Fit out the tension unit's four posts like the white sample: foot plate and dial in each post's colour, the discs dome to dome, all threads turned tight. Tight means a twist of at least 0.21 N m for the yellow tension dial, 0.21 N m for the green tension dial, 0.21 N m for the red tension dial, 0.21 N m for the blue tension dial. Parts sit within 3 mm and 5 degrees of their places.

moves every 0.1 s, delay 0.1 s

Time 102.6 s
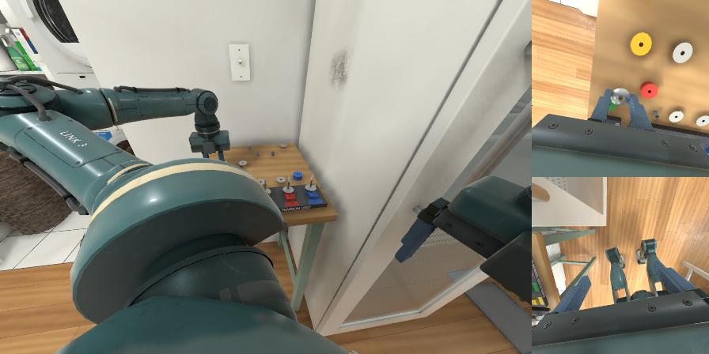C536 R555557272501600500542499409110e597514213 L461584377499600500599501514032e415522319 E565536

L531477466
L531480466
L532484465
L532489466
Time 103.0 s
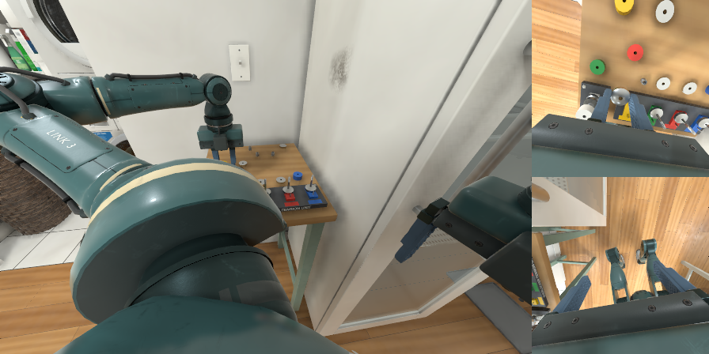C536 R555557272501600500542499409110e597514213 L474575363499600500599501514032e415519317 E565536

L526496472
L519502480e503502508
L510503490
hold
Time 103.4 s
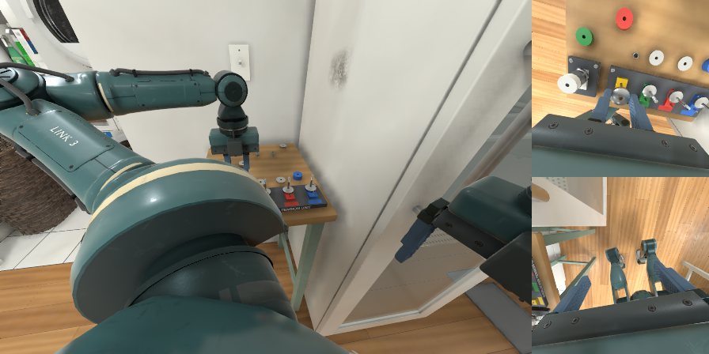C536 R554557272501600500542499409110e597514213 L484574352499600500599501514032e416518319 E565536

hold
L500500500
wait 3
L500502500
L500504500
L500505500
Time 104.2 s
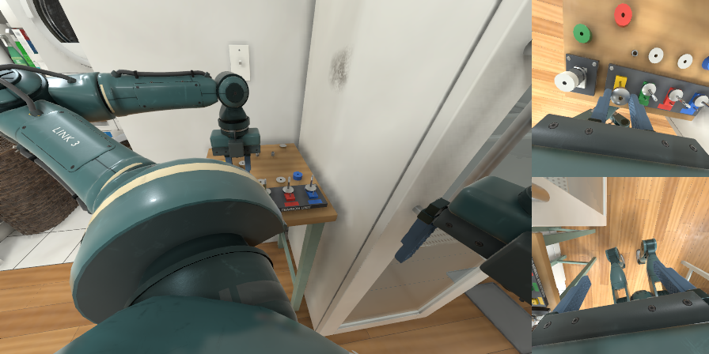C536 R555557272501600500542500409110e597514213 L484574352500600500599500514032e417518320 E565536

L500504500
L500504500
L500504500
L500504500
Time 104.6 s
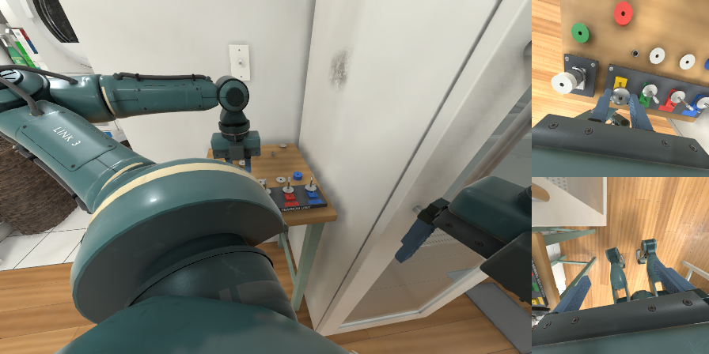C536 R555557272501600500542500409110e597514213 L484576352500600500599500514032e417518320 E565536

L500504500
hold
hold
hold
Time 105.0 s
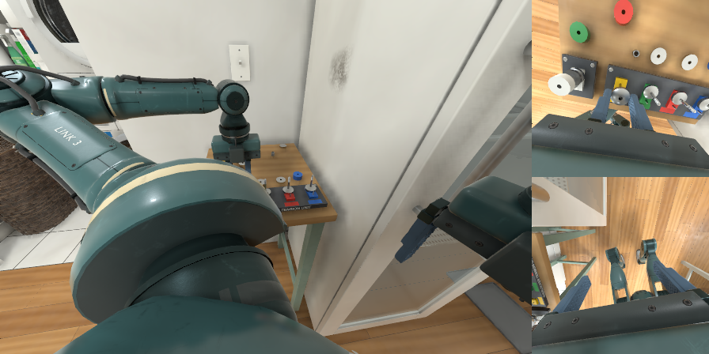C536 R555557272501600500542500409110e597514213 L484577352500600500599500514032e417518320 E565536

L500508500
L500516500
L500521500
L500522500
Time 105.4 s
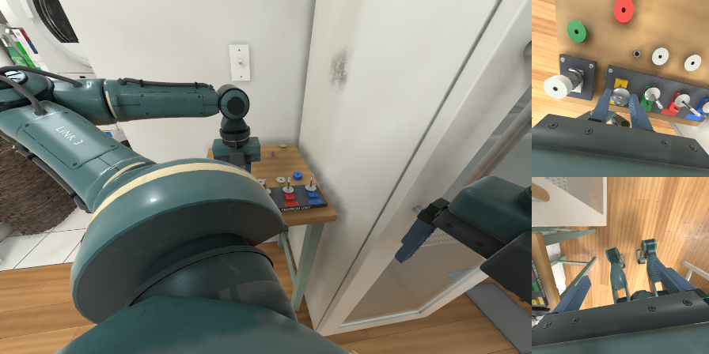C536 R555557272501600500542500409110e597514213 L484581352500600500599500514032e417519320 E565536

L500520499
L500515499
L500508500
hold
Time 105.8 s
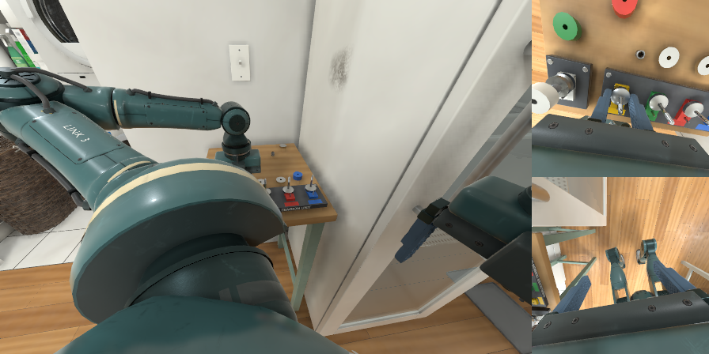C536 R555557272501600500542500409110e597514213 L484589352500600500599500514032e417519321 E565536

hold
L500500500500500500512
hold
hold
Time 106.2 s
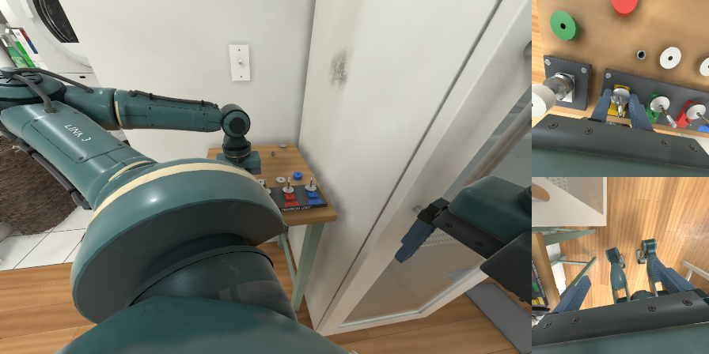C536 R555557272501600500542500409110e597514213 L484589352500600500599500514032e417519321 E565536

hold
hold
hold
L500490500
L500479500e497501496
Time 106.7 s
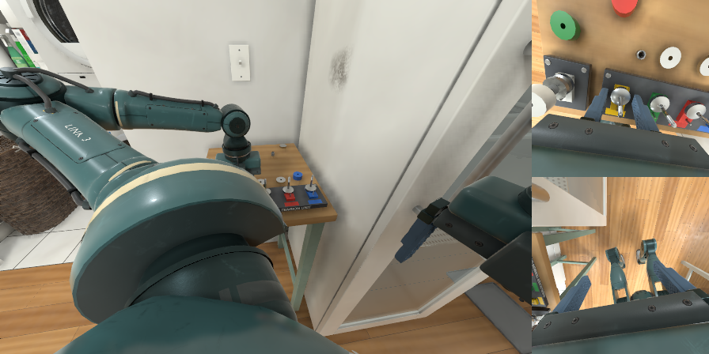C536 R555557272501600500542500409110e597514213 L484589352500600500599500514044e417519321 E565536

L500468501e497501496
L499465504
L498472515
L497483528
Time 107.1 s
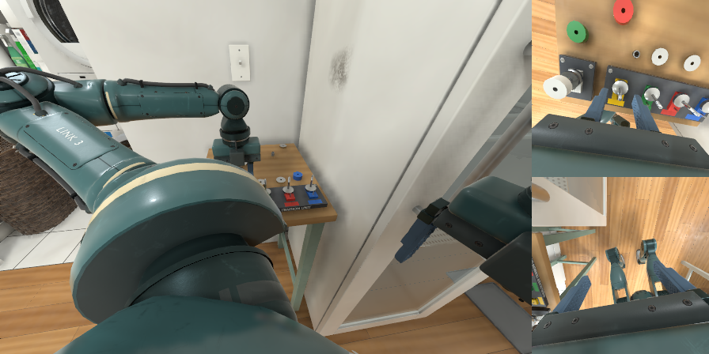C536 R555557272501600500542500409110e597514213 L484578352500600500599500514044e417519320 E565536

L497496541
L496505549
L495511551
L495513552
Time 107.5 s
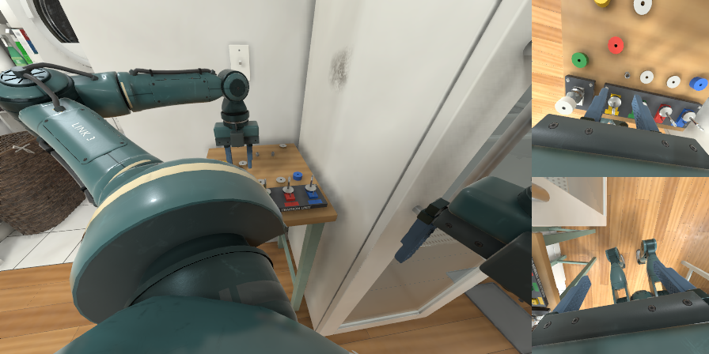C536 R555557272501600500542500409110e597514213 L483574368500600499599500514044e420519326 E565536

L495514552e516512526
L495515551
L495517550
L496520546
